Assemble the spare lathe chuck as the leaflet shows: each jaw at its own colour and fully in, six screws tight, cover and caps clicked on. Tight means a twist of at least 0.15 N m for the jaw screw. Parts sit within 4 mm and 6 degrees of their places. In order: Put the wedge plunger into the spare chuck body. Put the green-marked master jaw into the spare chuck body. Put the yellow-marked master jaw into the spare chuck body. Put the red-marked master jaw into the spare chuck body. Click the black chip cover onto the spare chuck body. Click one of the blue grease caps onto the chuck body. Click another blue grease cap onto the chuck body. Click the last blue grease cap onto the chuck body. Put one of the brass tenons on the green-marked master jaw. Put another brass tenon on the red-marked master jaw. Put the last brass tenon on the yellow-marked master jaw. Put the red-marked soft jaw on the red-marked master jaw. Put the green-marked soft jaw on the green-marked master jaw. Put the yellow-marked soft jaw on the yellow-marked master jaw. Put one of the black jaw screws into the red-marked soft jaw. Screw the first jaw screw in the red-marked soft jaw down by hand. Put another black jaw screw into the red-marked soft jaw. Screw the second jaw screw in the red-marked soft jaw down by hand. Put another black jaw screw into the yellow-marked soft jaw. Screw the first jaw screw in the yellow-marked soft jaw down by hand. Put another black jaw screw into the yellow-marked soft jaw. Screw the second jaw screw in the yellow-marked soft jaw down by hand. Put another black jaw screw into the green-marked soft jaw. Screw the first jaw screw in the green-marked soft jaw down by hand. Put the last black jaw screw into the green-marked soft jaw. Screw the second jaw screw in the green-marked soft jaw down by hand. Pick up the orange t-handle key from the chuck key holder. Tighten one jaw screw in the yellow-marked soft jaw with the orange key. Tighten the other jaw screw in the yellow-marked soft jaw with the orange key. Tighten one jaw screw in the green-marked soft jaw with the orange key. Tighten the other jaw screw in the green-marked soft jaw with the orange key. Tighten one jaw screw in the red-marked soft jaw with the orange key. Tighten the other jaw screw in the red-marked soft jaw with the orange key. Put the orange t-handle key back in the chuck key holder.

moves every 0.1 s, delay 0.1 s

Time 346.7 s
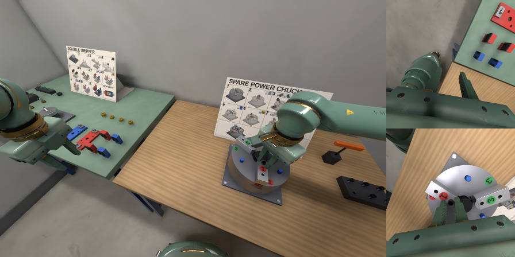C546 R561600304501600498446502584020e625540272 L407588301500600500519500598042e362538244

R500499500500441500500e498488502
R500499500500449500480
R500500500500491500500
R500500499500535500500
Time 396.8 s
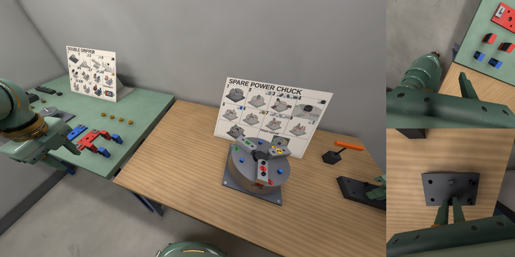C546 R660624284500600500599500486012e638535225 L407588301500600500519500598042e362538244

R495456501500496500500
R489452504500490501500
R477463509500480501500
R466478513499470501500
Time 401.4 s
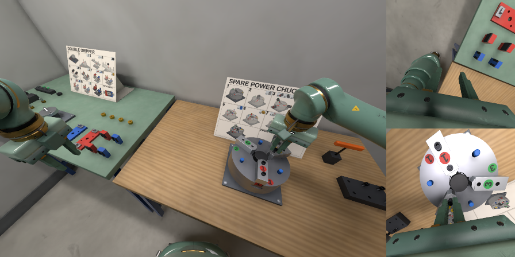C546 R575599316501600500422501563012e626555267 L407588301500600500519500598042e362538244

R500504500
R500505499
R500500500
hold
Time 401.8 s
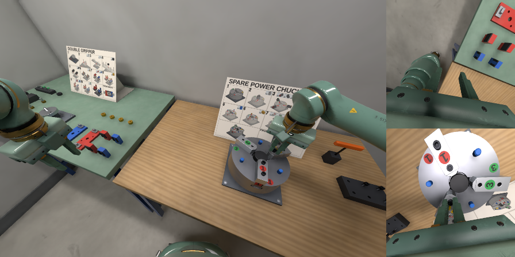C546 R575600317501600500422501563012e626556267 L407588301500600500519500598042e362538244

hold
hold
hold
hold
R500500500500504500500
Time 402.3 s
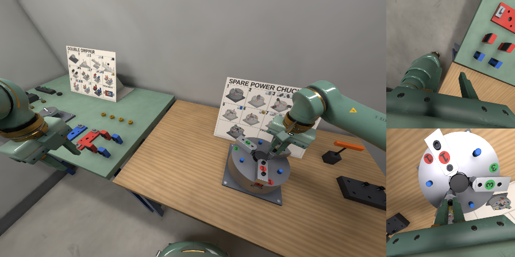C546 R575600317501600500422501563012e626556267 L407588301500600500519500598042e362538244

R500500500500524500500
R500500500500547500500
R500500499500558500500
R500500499500559500500
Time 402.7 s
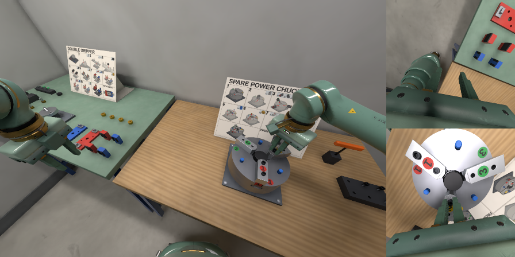C546 R575600316500600499460501592012e626557267 L407588301500600500519500598042e362538244

R500500499500559500500e500502499
R500500499500559500500e501498499
R500500499500559500500
R500500499500560500500e500502499
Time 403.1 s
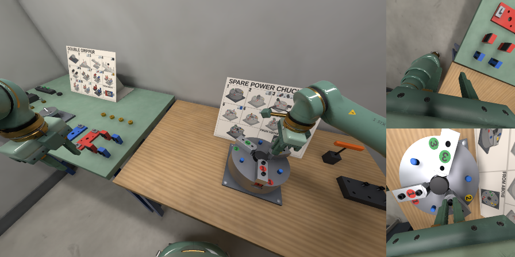C546 R575600316500600499546501589012e625559266 L407588301500600500519500598042e362538244

R500500500500559500500e501498500
R500500500500559500500
R500500500500559500500e500502499
R500500499500559500500e501499499
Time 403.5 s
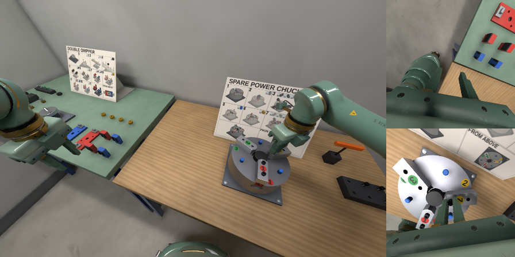C546 R575600316499600500598501519012e625560266 L407588301500600500519500598042e362538244

R500500499500559500500e500498500
R500500500500559500500e500500500
R500500500500560500500e499501500
R500500500500559500500e500500500
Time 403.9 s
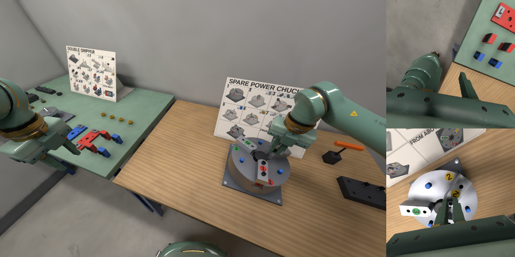C546 R575600316499600501576501435012e626560265 L407588301500600500519500598042e362538244

R500500500500559500500e500498501
R500500499500559500500e499501501
R500500499500559500500e499500501
R500500499500559500500e500498501
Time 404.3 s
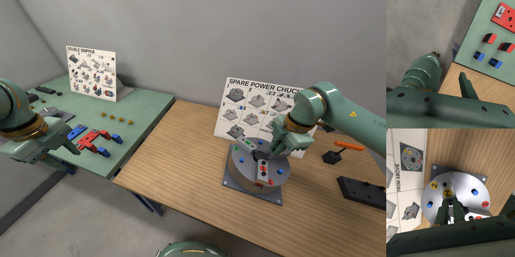C546 R575600316500600501497501400012e625560265 L407588301500600500519500598042e362538244

R500500499500559500500e499498502
R500500499500556500500
R500500499500534500500
R500500499500512500500
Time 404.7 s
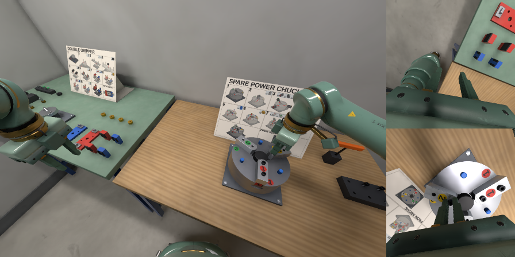C546 R575600316501600501425501434012e625560266 L407588301500600500519500598042e362538244

R499500499500502500500
hold
hold
R500500499500475500514
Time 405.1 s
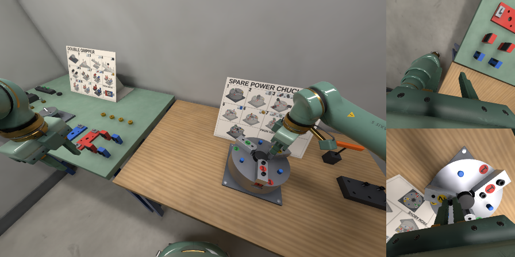C546 R575600316501600501422501438012e625561266 L407588301500600500519500598042e362538244

R500500499500450500508
R500500500500441500500
R500499500500441500500
R500499500500441500500
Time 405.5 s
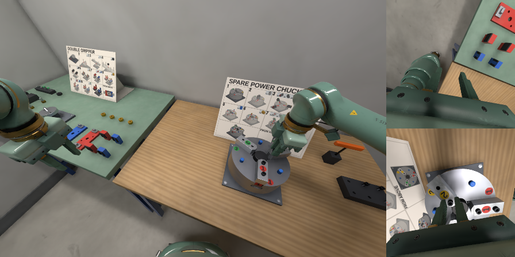C546 R575600316500600501480501402020e626558266 L407588301500600500519500598042e362538244

R500499500500440500500
R500499500500442500500
R500499499500441500500
R500500499500440500500
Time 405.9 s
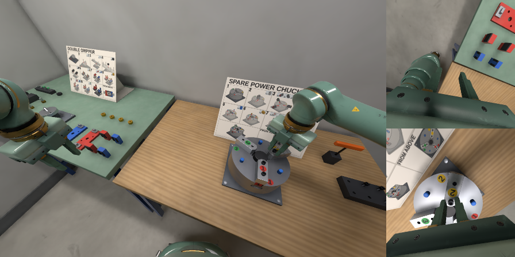C546 R575600316499600500565501424020e627553266 L407588301500600500519500598042e362538244

R500500500500441500500
R501499500500441501500
R500499499500441501500
R500499499500441500500
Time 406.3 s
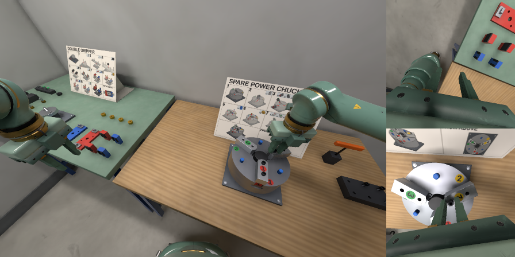C546 R575600316499600500600501503020e628549266 L407588301500600500519500598042e362538244

R500499499500442500500
R500500500500441501500
R501500500500441501500
R501499500500441500500
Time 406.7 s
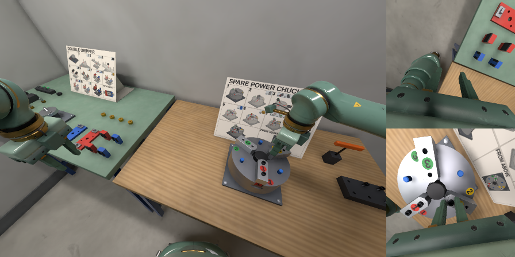C546 R575600316499600499560501580020e628546267 L407588301500600500519500598042e362538244

R500499499500441500500
R500500499500441500500
R500500499500441501500
R500499500500441501500
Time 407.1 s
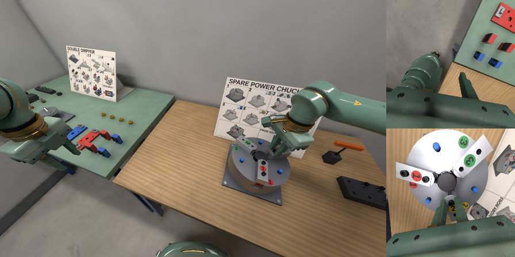C546 R575600316501600499475501597020e628543267 L407588301500600500519500598042e362538244

R501499500500449500480
R500500500500491500500
R500500499500535500500
R500500499500555500500
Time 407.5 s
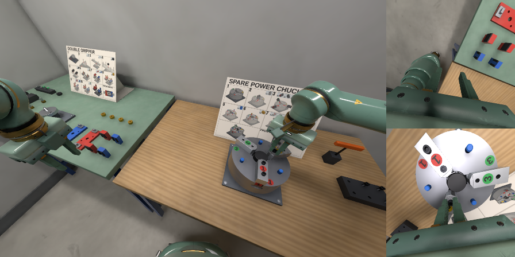C546 R575600316500600499441501581012e628541267 L407588301500600500519500598042e362538244

R500500499500559500500
R500500499500560500500
R500500499500560500500
R500500499500559500500
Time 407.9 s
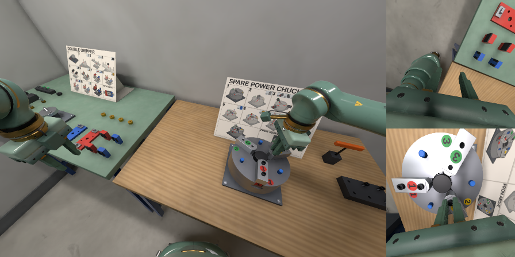C546 R575600316500600499525501597012e628544267 L407588301500600500519500598042e362538244

R500500499500560500500e500504499
R500500499500560500500
R500500499500559500500
R500500499499560500500
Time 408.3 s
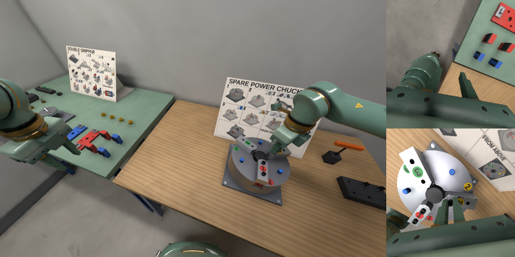C546 R575600316499600500591501541012e628546266 L407588301500600500519500598042e362538244

R500500499499559500500
R500500499500558499500
R500500499500560500500
R500500499500560500500
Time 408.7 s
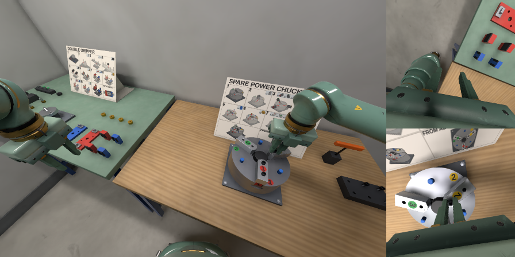C546 R575600316499600501589501454012e628550266 L407588301500600500519500598042e362538244

R500500499500559500500
R500500499500560500500
R500500500499559500500
R500500500500558500500
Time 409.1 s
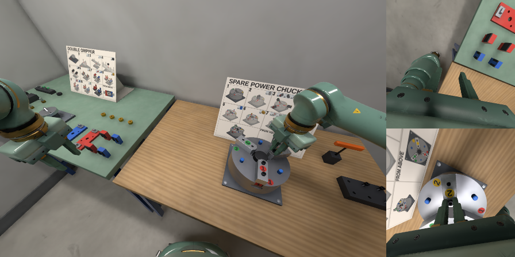C546 R575600316500600501520501402012e627554265 L407588301500600500519500598042e362538244

R500500499500560500500
R500500499500559500500
R500500500500555500500
R500500500500535500500
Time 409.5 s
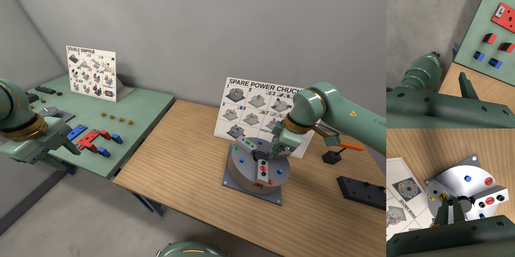C546 R575600316501600501445501416012e626559266 L407588301500600500519500598042e362538244

R500500500500512500500
hold
hold
R500500500500474500514
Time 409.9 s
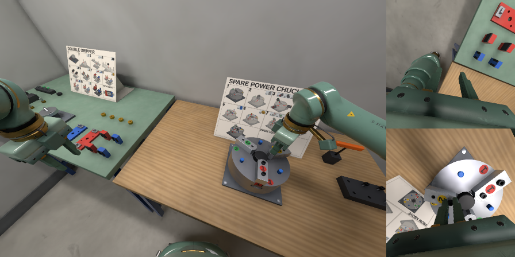C546 R575600316501600500422501438012e625560266 L407588301500600500519500598042e362538244

R500500500500450500508
R500500499500441500500
R500499499500440500500
R499499499500441501500
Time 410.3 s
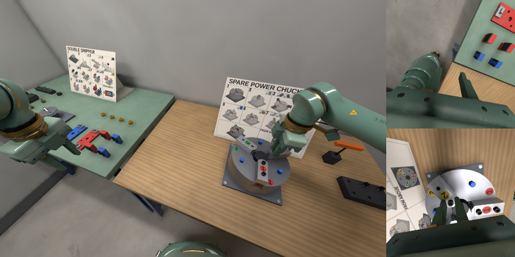C546 R575601316501600501481501402020e626557266 L407588301500600500519500598042e362538244

R500499500500441501500
R500499500500440500500
R500499500500441500500
R500499499500441500500
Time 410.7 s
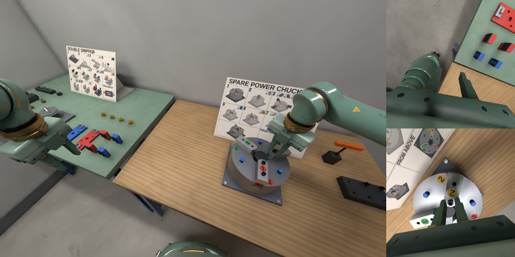C546 R575600316500600500565501424020e627552266 L407588301500600500519500598042e362538244

R500500499500441500500
R500500500500440501500
R500499500500440501500
R500499499500440500500
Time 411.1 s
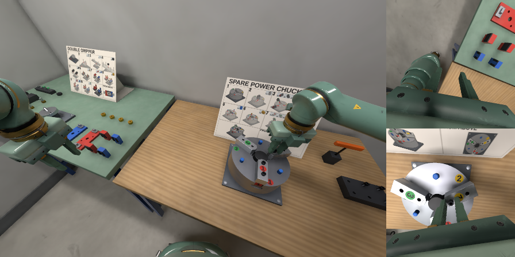C546 R575601316499600499600501503020e628549266 L407588301500600500519500598042e362538244

R500499499500441500500
R500499499500441500500
R500500500500440501500
R500500500500440501500
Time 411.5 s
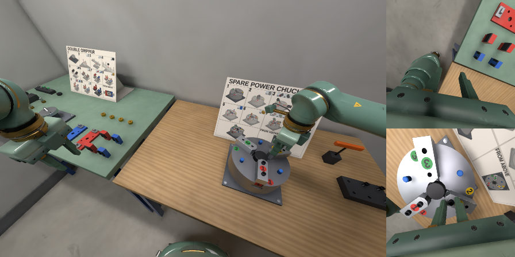C546 R575600316500600499560501580020e628545267 L407588301500600500519500598042e362538244

R501499499500441500500
R500499499500441500500
R500499500500441500500
R500499500500441500500
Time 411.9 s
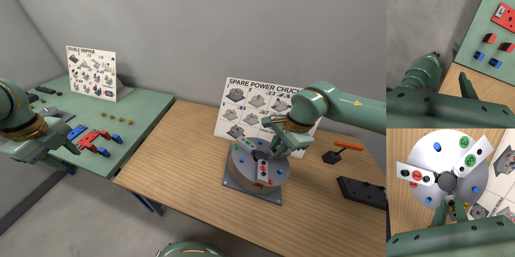C546 R575600316500600499476501597020e628542267 L407588301500600500519500598042e362538244

R500500500500449500480
R500500499500490500500
R500500499500534500500
R500500499500556500500
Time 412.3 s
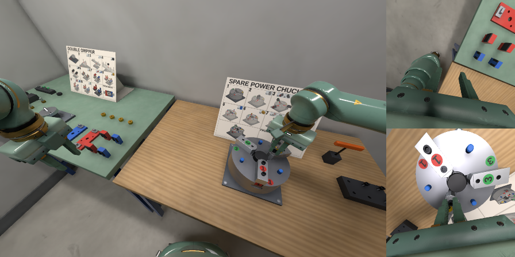C546 R575600316501600500440501580012e628541267 L407588301500600500519500598042e362538244

R500500499500560500500
R500500499500560500500
R500500499500560500500
R500499499500559500500
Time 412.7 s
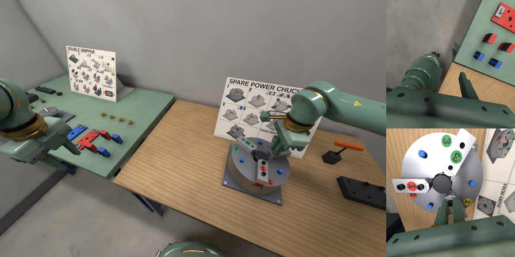C546 R575600316500600499525501597011e628544267 L407588301500600500519500598042e362538244

R500499499500560500500
R500500499500560500500
R500500499500560500500e500504499
R500499498500559500500
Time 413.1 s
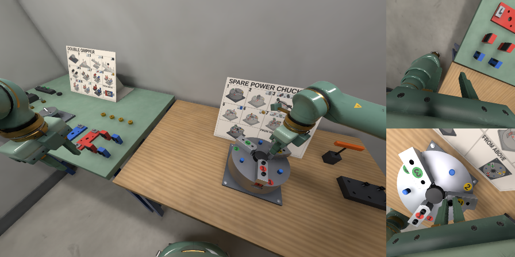C546 R575600316499600500592501540011e628547266 L407588301500600500519500598042e362538244

R500499498500559500500
R499500499500559500500
R499500499499559500500
R499499499499559500500
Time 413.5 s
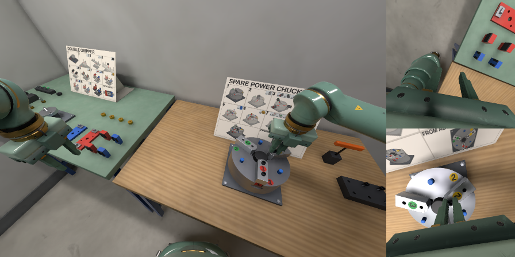C546 R575600316499600501589501454011e628550265 L407588301500600500519500598042e362538244

R500499499500560500500
R500499499500559500500
R500499499500560500500
R500499499500560500500
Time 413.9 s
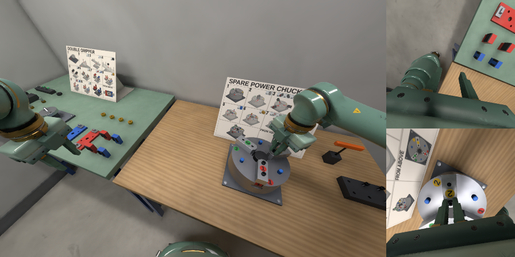C546 R575601316500600501519501402011e627554265 L407588301500600500519500598042e362538244

R500499500500558500500
R500499500500560500500
R500499500500555500500
R500499499500534500500
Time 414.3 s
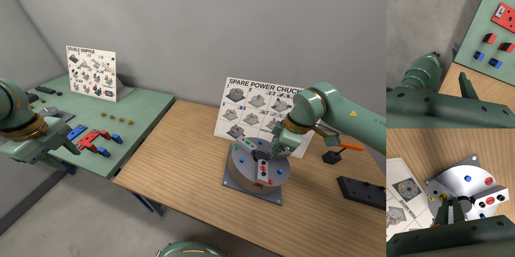C546 R575601316501600501436501423011e626558266 L407588301500600500519500598042e362538244

R500499500500512500500
hold
hold
R500499500500475500515
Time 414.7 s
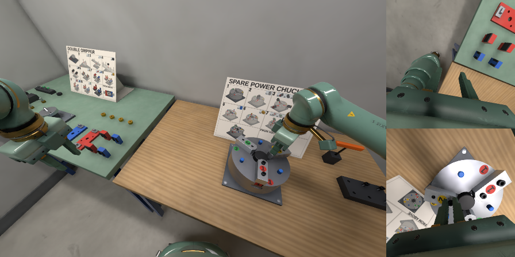C546 R575601316501600500422501438011e625560266 L407588301500600500519500598042e362538244

R500499500500450500509
R500499499500441500500
R500500499500440500500
R500500499500441500500
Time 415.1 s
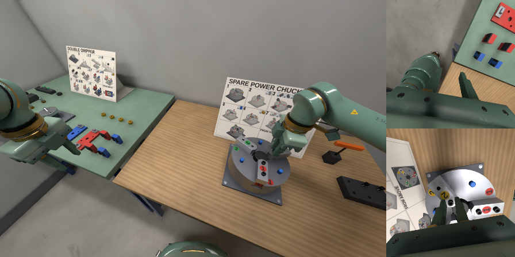C546 R575600316500600501481501402020e626556266 L407588301500600500519500598042e362538244

R500499499500441500500
R499499499500441500500
R499500499500442500500
R500500500500441500500
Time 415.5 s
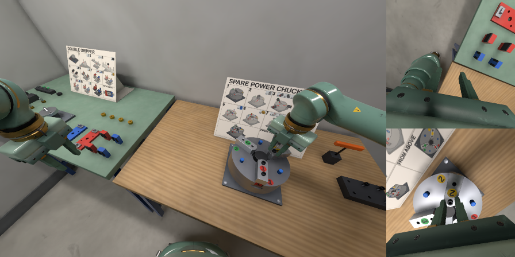C546 R575600316500600501565501424020e627552266 L407588301500600500519500598042e362538244

R500499500500441500500
R500499499500440500500
R501499499500441500500
R501499499499440500500
